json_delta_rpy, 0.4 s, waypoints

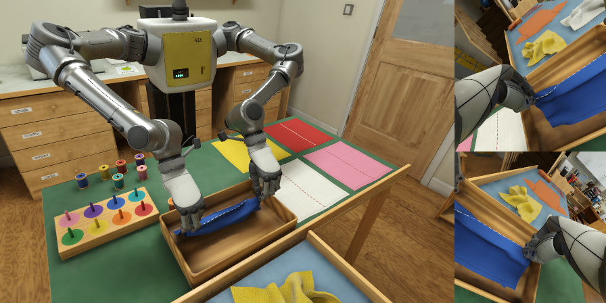R 742 -306 848, 0 0 -100, 100 -1 0, 0, tips 18 45 134, 25 50 135, 8 54 135, -11 51 131. L 744 -91 847, -1 0 -100, -100 1 1, 0, tips 19 -50 133, 23 -63 134, 8 -54 135, -11 -55 132. Base. Camera 1156 -494 1360, -69 47 -55, 55 84 4

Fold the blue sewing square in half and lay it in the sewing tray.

{"right": {"position": {"x": 15.4, "y": -0.9, "z": -15.5}, "rotation": {"roll": 0.0, "pitch": -0.2, "yaw": 0.0}, "thumb": {"thumb_x": 5.6, "thumb_y": 40.2, "thumb_z": -23.6}, "index": {"index_x": -7.4, "index_y": -21.4, "index_z": -11.9}, "middle": {"middle_x": -3.1, "middle_y": -13.4, "middle_z": -7.4}, "ring": {"ring_x": 0.0, "ring_y": 0.7, "ring_z": 0.0}}, "left": {"position": {"x": 15.2, "y": -1.1, "z": -14.7}, "rotation": {"roll": -0.2, "pitch": -0.6, "yaw": -0.1}, "thumb": {"thumb_x": 4.4, "thumb_y": -34.9, "thumb_z": -21.2}, "index": {"index_x": -1.6, "index_y": 17.8, "index_z": -7.7}, "middle": {"middle_x": -2.1, "middle_y": 12.6, "middle_z": -6.9}, "ring": {"ring_x": 0.0, "ring_y": -0.6, "ring_z": 0.0}}, "base": {"forward": 0.1, "left": 0.1, "turn_left": 0.0}}
